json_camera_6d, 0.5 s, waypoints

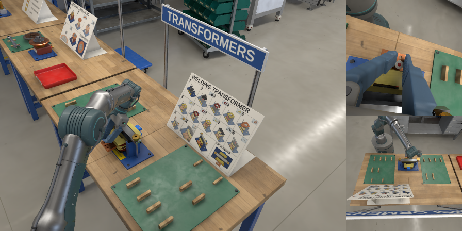R -302 97 1208, -49 81 32, -59 -58 56, 18. Base. Camera 929, 4 -77 -63
{"arm": {"position": [-0.302, 0.097, 1.208], "rotation": [-0.638, -0.090, -0.765, -0.591, -0.580, 0.561], "gripper": 0.018}, "base": [0.000, 0.000, 0.000]}

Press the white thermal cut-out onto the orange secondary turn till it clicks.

{"arm": {"position": [-0.303, 0.106, 1.215], "rotation": [-0.641, -0.096, -0.761, -0.586, -0.579, 0.567], "gripper": 0.000}, "base": [0.000, 0.000, 0.000]}
